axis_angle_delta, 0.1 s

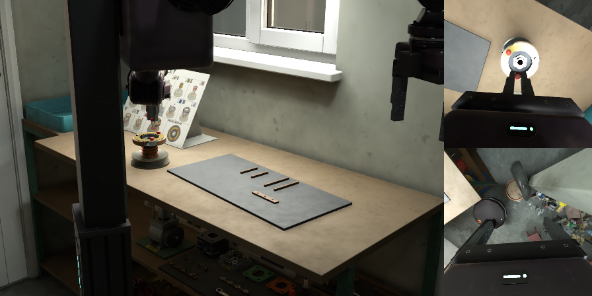R 343 -494 1227, 0 0 -100, 0 -100 0, 110. L 151 633 966, -5 3 -100, -64 76 6, 13. Base. Camera -236 -1201 1466, 31 90 -31, 94 -33 0

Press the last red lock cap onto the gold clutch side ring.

right position: 0.0 0.0 0.0; rotation: -0.58 -0.81 -0.10 0.1
left position: -3.7 1.6 -1.5; rotation: -0.05 -0.12 0.99 17.9; gripper: 0.0
base: 0.0 0.0 0.0
